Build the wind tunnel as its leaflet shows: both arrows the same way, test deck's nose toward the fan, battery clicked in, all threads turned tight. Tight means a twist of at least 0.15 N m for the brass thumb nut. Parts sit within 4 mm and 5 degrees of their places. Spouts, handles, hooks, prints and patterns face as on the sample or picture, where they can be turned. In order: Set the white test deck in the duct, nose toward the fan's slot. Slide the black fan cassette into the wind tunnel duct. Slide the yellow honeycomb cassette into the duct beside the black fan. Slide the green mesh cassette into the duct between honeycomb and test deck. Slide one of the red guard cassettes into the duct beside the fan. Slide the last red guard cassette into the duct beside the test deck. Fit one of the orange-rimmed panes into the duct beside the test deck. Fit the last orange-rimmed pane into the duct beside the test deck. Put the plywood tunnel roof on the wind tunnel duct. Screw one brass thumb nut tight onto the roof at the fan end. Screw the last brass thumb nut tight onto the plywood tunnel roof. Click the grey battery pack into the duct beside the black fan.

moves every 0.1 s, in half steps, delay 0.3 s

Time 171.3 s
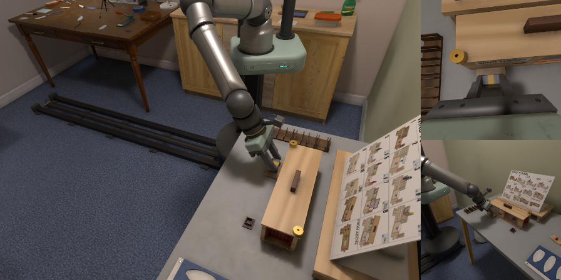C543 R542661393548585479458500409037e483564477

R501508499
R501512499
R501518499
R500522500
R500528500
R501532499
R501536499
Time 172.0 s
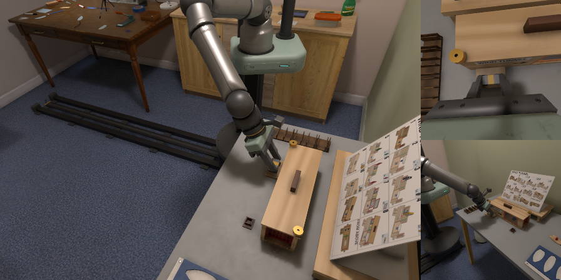C543 R542661393548585478458500409037e483564477

R501542499
R501542499
hold
hold
R500504497
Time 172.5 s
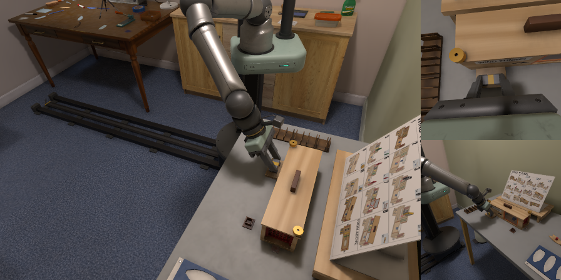C543 R542661393549585478458500409037e483565477

hold
hold
hold
hold
hold
hold
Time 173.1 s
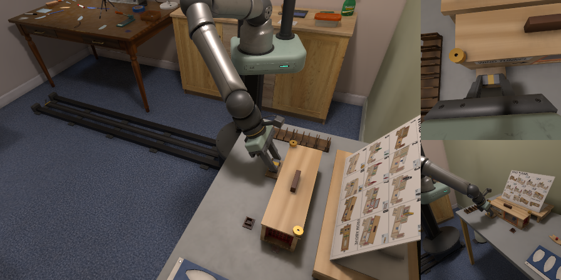C543 R542661393548585478458500409037e483564477

hold
R500502497
hold
R497500497
R497498497
hold
hold
R500500500500500500500
hold
hold
hold
R500500500500500500517
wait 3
R500494500
R499478499
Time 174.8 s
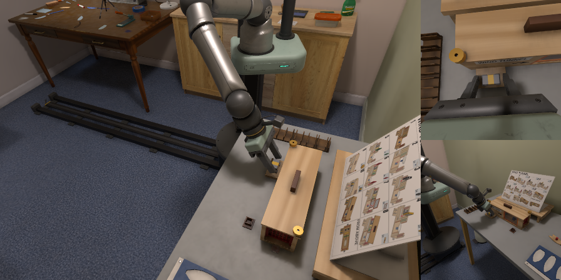C543 R542661393548585478458500409054e483564477

R494456503
R487436518
R482422529
R479418532
R480424531
